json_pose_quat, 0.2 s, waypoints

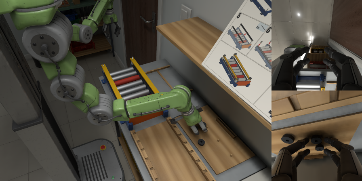R 574 -336 32, 46 -8 -88, 18 98 0, 40, tips 18 -28 147, 18 28 146, -18 28 146, -18 -28 147. L 433 492 151, 0 0 -100, 100 0 0, 39, tips 18 28 146, 18 -28 147, -18 -28 147, -18 27 147. Base. Camera 118 -758 799, 25 69 -68, 92 -39 -5
{"right": {"position": [0.574, -0.336, 0.032], "rotation": [0.241, 0.088, 0.966, -0.022], "gripper": 0.040, "thumb": [0.018, -0.028, 0.147], "index": [0.018, 0.028, 0.146], "middle": [-0.018, 0.028, 0.146], "ring": [-0.018, -0.028, 0.147]}, "left": {"position": [0.433, 0.492, 0.151], "rotation": [0.002, 0.707, 0.707, 0.000], "gripper": 0.039, "thumb": [0.018, 0.028, 0.146], "index": [0.018, -0.028, 0.147], "middle": [-0.018, -0.028, 0.147], "ring": [-0.018, 0.027, 0.147]}, "base": [0.000, 0.000, 0.000]}

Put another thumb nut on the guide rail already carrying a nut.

{"right": {"position": [0.575, -0.336, 0.032], "rotation": [0.241, 0.084, 0.967, -0.020], "gripper": 0.022, "thumb": [0.018, -0.018, 0.147], "index": [0.018, 0.018, 0.146], "middle": [-0.018, 0.018, 0.146], "ring": [-0.018, -0.018, 0.147]}, "left": {"position": [0.434, 0.493, 0.150], "rotation": [-0.002, 0.707, 0.707, 0.001], "gripper": 0.040, "ring": [-0.018, 0.027, 0.146]}, "base": [0.000, 0.000, -0.001]}
